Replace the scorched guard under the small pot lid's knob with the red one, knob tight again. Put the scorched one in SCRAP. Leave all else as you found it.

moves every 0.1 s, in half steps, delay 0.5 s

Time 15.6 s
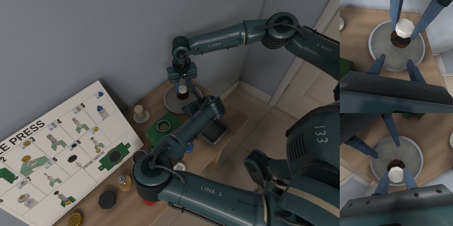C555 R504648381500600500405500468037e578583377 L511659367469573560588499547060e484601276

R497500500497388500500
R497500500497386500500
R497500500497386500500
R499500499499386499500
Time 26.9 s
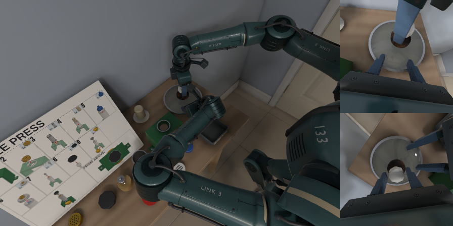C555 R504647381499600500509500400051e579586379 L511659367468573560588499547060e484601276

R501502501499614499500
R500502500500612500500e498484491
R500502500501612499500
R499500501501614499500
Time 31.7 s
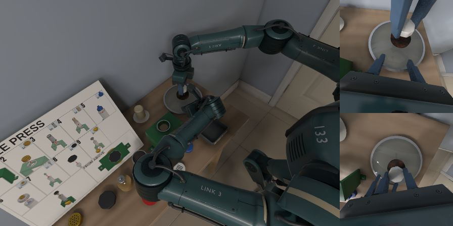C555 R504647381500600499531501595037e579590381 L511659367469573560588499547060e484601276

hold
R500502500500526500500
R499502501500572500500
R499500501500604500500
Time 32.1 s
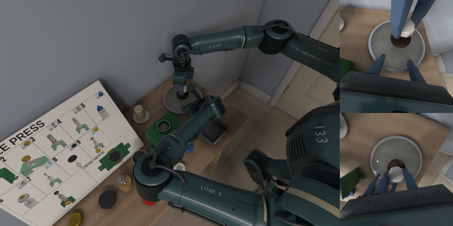C555 R504647381500600499529501596042e579590381 L511659367469573560588499547060e484601276

R500500500500612500500
R500502500500614500500
R499502501500614500500
R499502501500614500500e499488496
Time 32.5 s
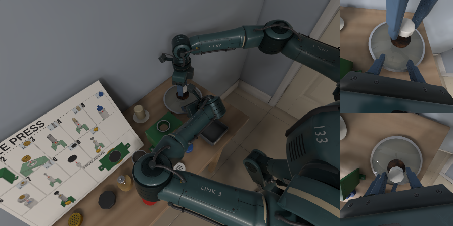C555 R504647381500600500536501593051e579590381 L511659367469573560588499547060e484601276

R499502501500616500500
R499502501500616500500
R500502500500614500500
R500502500500614500500
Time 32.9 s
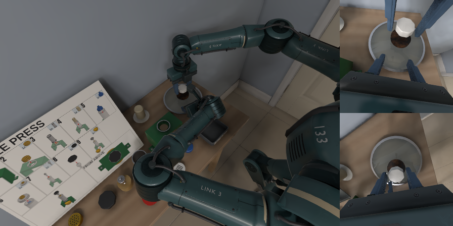C555 R504647381500600500592500539051e579589381 L511659367469573560588499547060e484601276

R499502501500614500500
R499502501500614500500
R500500500500614500500
R500500500500614500500e502486496
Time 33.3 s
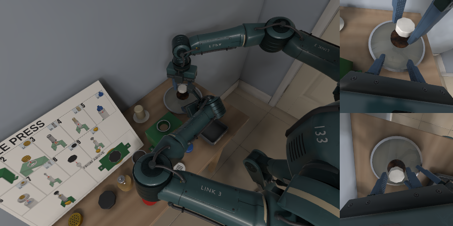C555 R504647381500600500590500456051e579587380 L511659367469573560588499547060e484601276

R499502501500614500500
R499502501500614500500
R499502501500616500500
R499502501500614500500
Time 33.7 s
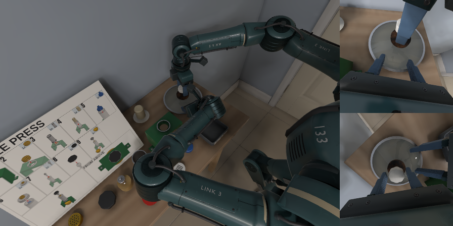C555 R504647381500600500525500403051e579586379 L511659367469573560588499547060e484601276

R499500501500614500500
R500500500500616500500
R500502500500614500500
R499502501499588499500e496490490
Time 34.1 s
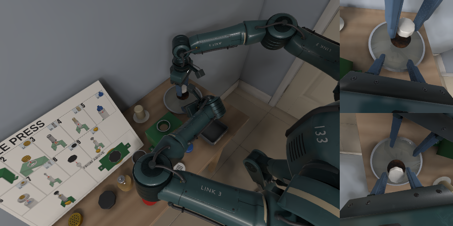C555 R504647381500600500443499418051e579584379 L511659367469573560588499547060e484601276

R499502501499544499500
hold
hold
hold
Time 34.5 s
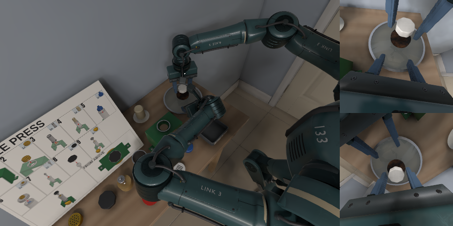C555 R504647381499600500401499489051e578582378 L511659367469573560588499547060e484601276

R499500501500500500460
R499500501500500500460
R499502501500500500460
R500502500500498500461
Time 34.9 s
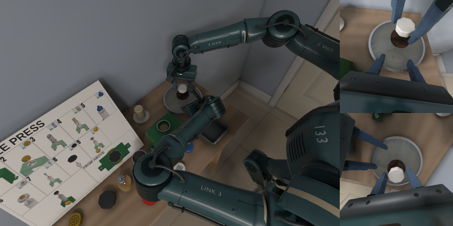C555 R504647381500600499404500530051e578581376 L511659367468573560588499547060e484601276

hold
hold
R499502501500476500500
R499502501500432500500
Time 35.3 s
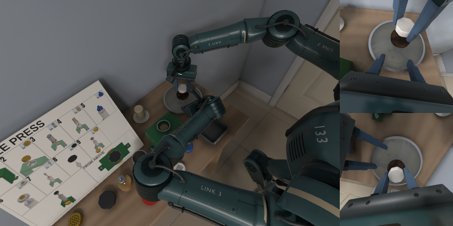C555 R504647381500600499404500529038e578581376 L511659367468573560588499547060e484601276

R499502501500402500500
R499502501500392500500
R499502501500390500500
R499502501500390500500
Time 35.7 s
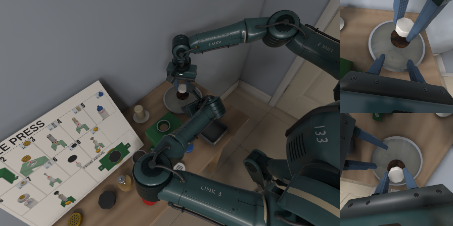C555 R504647381500600499404500527037e578581377 L511659367469573560588499547060e484601276

R499502501500390500500
R499502501500390500500
R499502501500390500500
R499502501500390500500
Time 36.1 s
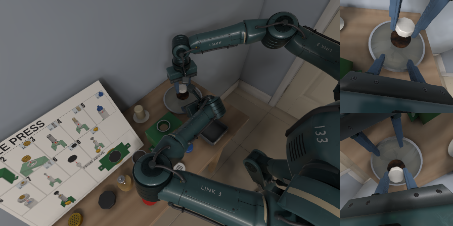C555 R504647381500600500410500457037e578583378 L511659367468573560588499547060e484601276

R499502501499390501500
R499502501500390500500
R499502501500388500500e501502501
R499502501497390500500
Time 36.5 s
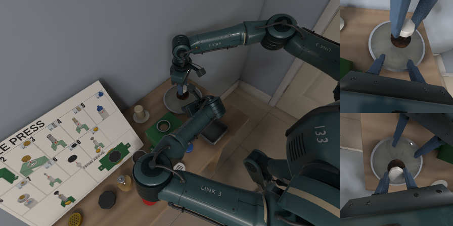C555 R504647381500600500470500405037e579585379 L511659367468573560588499547060e484601276

R499502501499390499500
R499502501500390500500
R499502501499390499500
R499502501499390499500
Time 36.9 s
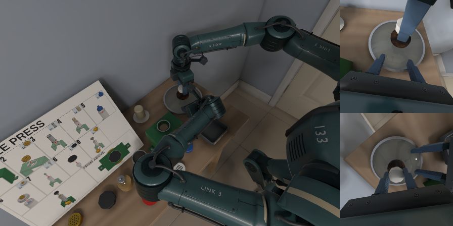C555 R504647381500600500550500413037e579587380 L511659367468573560588499547060e484601276

R499502501499388499500
R500502500499390499500
R500500500500414500500
R499494501500458500500
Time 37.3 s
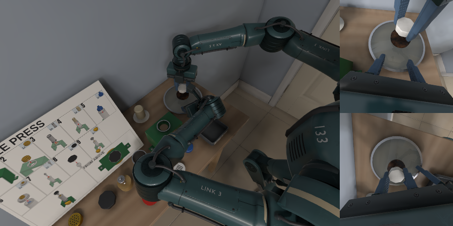C555 R504647381499600500597501477037e579588380 L511659367469573560588499547060e484601276

R499492501
hold
R499500501500500500500
hold
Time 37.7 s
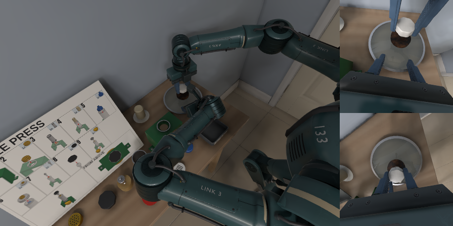C555 R504647381500600499584500554037e579590381 L511659367469573560588499547060e484601276

hold
R500486500 L501516499497500500485
R501468501
R515452511
R533446521 L499516499493500498500
R558454537e560462548 L499500499490500495500
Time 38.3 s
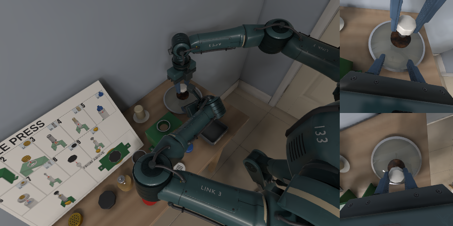C555 R504646381500600499578500563037e579589380 L511659367469573560588499547060e484601276

R580466549e578468562 L497482500485500492500
R592480554e591478564 L496458504472500487500
R597488553e594486558 L494448511460500480500
R595498554499500499500e594494550 L490458522456500475500
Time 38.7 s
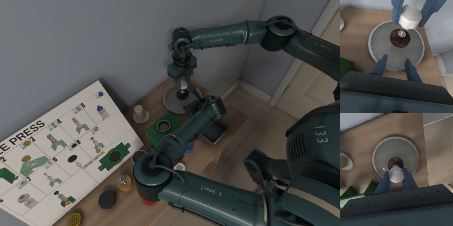C555 R505640382500600500578500563037e580586381 L511659367468573561588500547047e484601276

R594500555e592498541 L486472532456500475500
R588502552e586502532 L483486537457500477500
R581500548e580504525 L481494542459500478500
R565500538e564506517 L481500539466500480500
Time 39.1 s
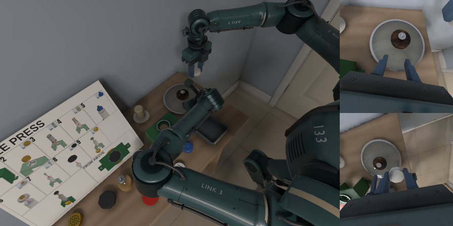C555 R521631391499600500578501563037e597579393 L510655367473582551588500547045e485595278

R547500528e545504511 L483502532474500486500
R525500512e522500504 L488504516485500492500
L494502505
R500502500 L496500501
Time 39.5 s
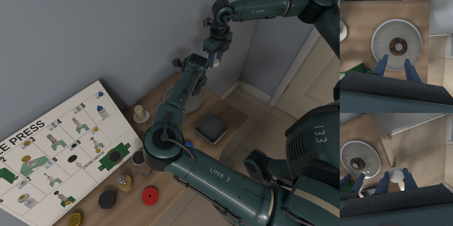C555 R542631403499600499578501563037e617579403 L507648373489597521588500547045e492590291

hold
hold
L497510500
L494522500
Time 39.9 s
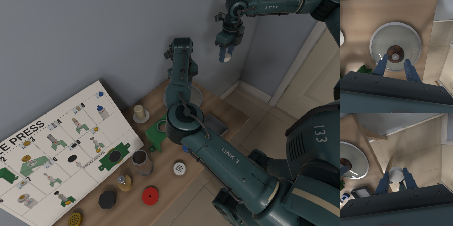C555 R552631409499600499578501563037e627579405 L504649380500600500589500546045e503592305

L494528500
L497526500
L499516501
L500506500
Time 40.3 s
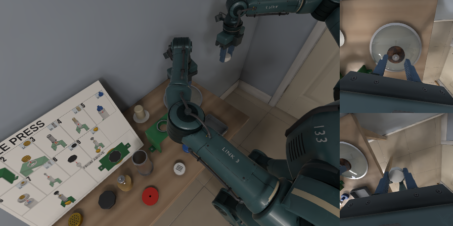C555 R553631409500600499578501563037e627579405 L504649380500600500589500547045e503592305

hold
hold
L500500500500500500460
L500500500500500500460
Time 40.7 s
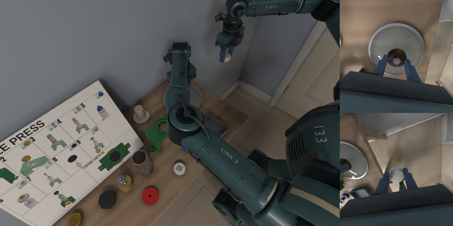C555 R552631409500600499578501563037e627579405 L503654380500600500588500547045e503595305

L500500500500500500460
hold
hold
hold
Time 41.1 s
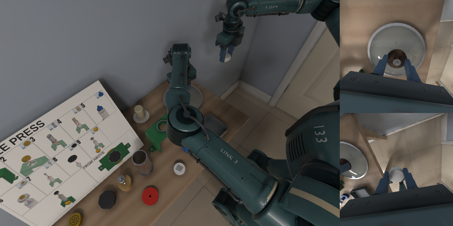C555 R552631409500600499578501563037e627579405 L503654380500600500588500547045e503595305

hold
L500494500
L500486500
L500474500
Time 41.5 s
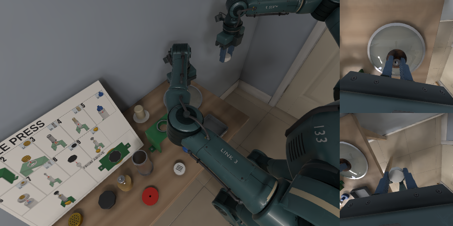C555 R552631409500600499578501563037e627579405 L503654380500600500588500547018e503595305

L501468499
L511470485500498500500
L523478466500494500500
L538488447500490500500
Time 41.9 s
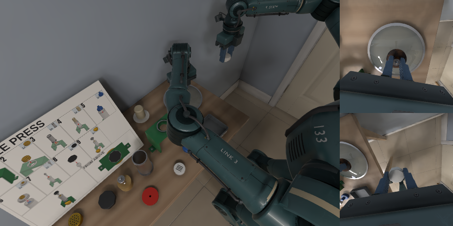C555 R552631409500600499578501563037e627579405 L503653380500600500588500547017e503595305

L550496433499488499500e461484449
L554506426499486499500
L553518427499484499500
L542540440499484499500
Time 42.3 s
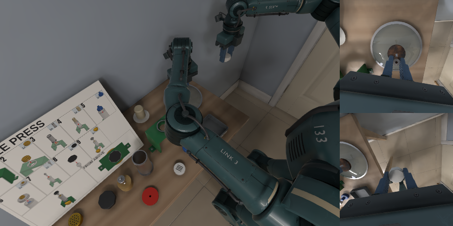C555 R553631409500600499578501563037e627579405 L505647378500600500588500548017e502592304

L530562456499486499500
L518566475499488499500
L508554490
L501538499500498500500
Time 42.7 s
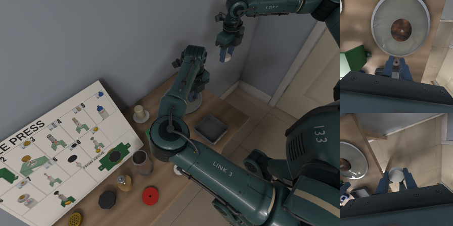C555 R553631409500600499578501563037e627579405 L515647363500600501583500556017e494589293

L500524500
L500512500
Le501492501
hold
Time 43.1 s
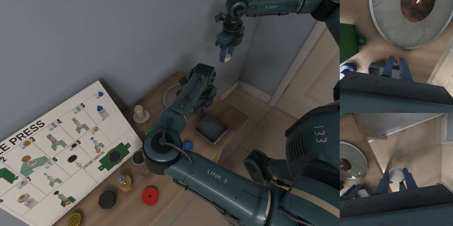C555 R552631409500600499578501563037e627579405 L521659355500600500577500564017e490594288

hold
L500502500500500500540
L500502500500500500540
L500502500500500500540
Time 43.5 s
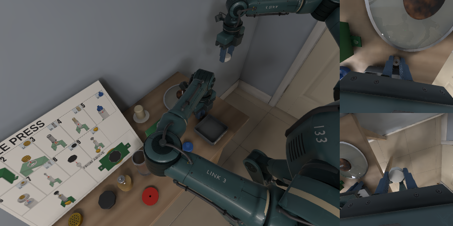C555 R553631409500600499578501563037e627579405 L521663355500600500577500564017e490597288

L500500500500500500540
L500500500500500500537
hold
hold
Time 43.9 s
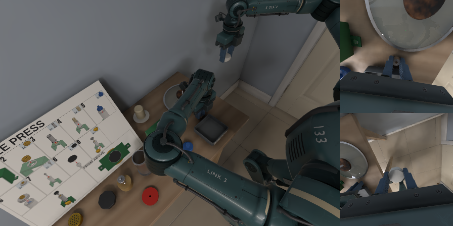C555 R552631409500600499578501563037e627580405 L521664355500600500577500564022e490596288

hold
hold
L500498500
L500496500
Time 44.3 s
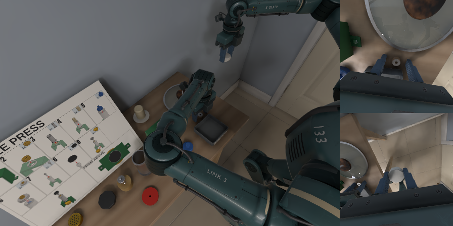C555 R552631409500600499578501563037e627579405 L521664355500600500577500564057e490596288

L500486500
L500474500
L497460503500502500500
L494450508500504500500
L482446525500510500500
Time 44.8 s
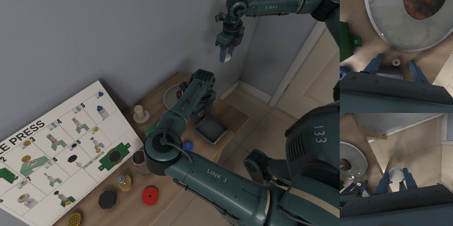C555 R552631409500600499578501563037e627579405 L521664355500600500577500564072e490596288

L470450544500516500500
L459468562500516500500
L451488571500516500500
L450500570500516500500
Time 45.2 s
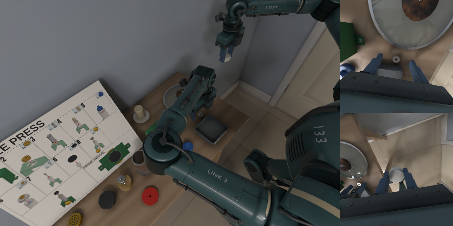C555 R552631409500600499578501563037e627579405 L521658355500600500577500564072e490594288

L455504563501514501500e537504547
L464504549501510501500
L474502534
L486502518
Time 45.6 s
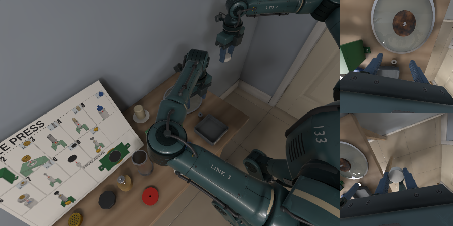C555 R553631409500600499578500563037e627579405 L515648364500600500583500556072e493591293

L495500507
hold
hold
L500510500
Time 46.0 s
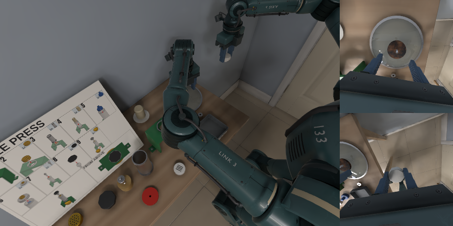C555 R552631409500600499578501563037e627579405 L505648377501600500588499547072e501592303

L499520501
L499530501
L500534500
L500530500
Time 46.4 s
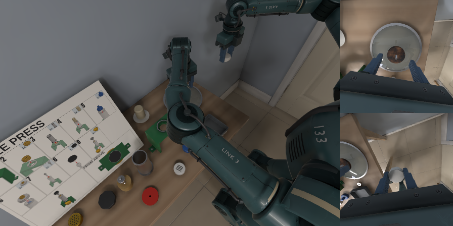C555 R552631409500600499578501563037e627579405 L503648380500600500588500547072e503593305

L499520499
L500510500
hold
hold
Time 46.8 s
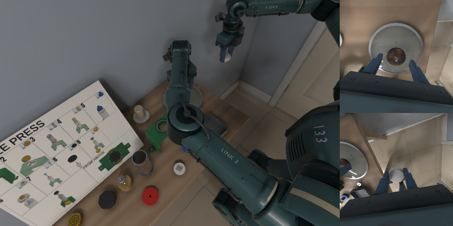C555 R552631409500600499578501563037e627579405 L503652380500600500588500547072e503595305

hold
L500500500500500500460
L500500500500500500460
L500500500500500500460
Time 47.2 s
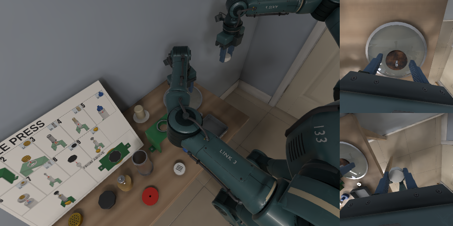C555 R552631409500600499578501563037e627579405 L503657380500600500588500547072e503597305

L500500500500500500460
L500500500500500500460
L500500500500500500490
L500496500500500500490
L500490500500500500490
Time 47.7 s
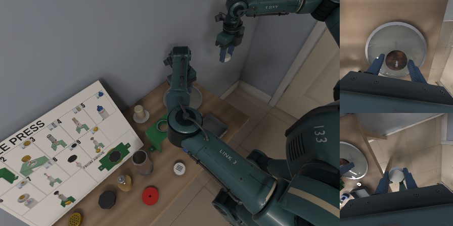C555 R552631409500600499578501563037e627579405 L503657380500600500588500547059e503597305

L500482500
L500476500
L500470500
L500468500
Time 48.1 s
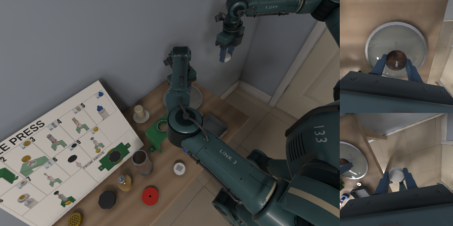C555 R552631409500600499578501563037e627579405 L503657380500600500588500547050e503597305

L508472488500502500500
L521478467500508500500e475474469
L532484443500514500500e460476450
L545492424500522500500
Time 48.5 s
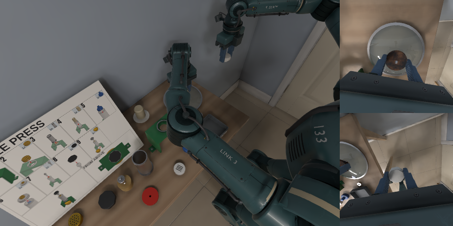C555 R552631409500600499578501563037e627579405 L503653380500600500588500547050e503596305

L551498416499528499500
L554502413497530500500
L555502412497532500500
L554500410499532499500e474492448
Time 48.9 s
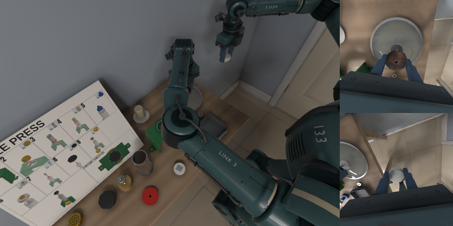C555 R552631409500600499578501563037e627579405 L506647375500600501590500544050e500592302

L551504416499528499500e478494452
L549512420499526499500e483500461
L538520438499520499500
L521528467
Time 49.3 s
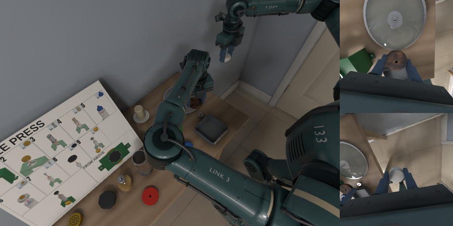C555 R552631409500600499578501563037e627579405 L517647357499600500597500524050e491590289

L509526489
hold
hold
L500500500
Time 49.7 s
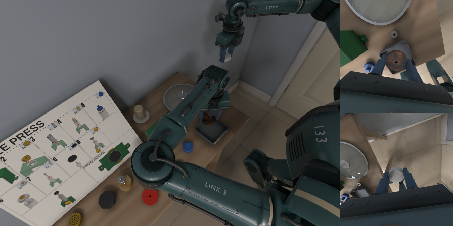C555 R552631409500600499578501563037e627579405 L528648339500600500600500504050e486589279

hold
L500508500
L499522499
L499536499
